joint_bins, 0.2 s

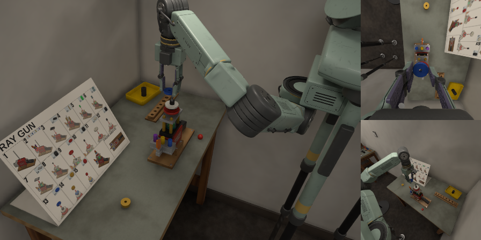R joints -79 115 63 100 59 110 53, 616 157 1089, 0 0 -100, 100 8 0, 36. Torso joints 614. Base. Camera 244 870 1571, 33 -72 -61, -89 -45 6

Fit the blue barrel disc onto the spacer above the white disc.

137 131 130 132 124 123 115 65 128 128 128 128
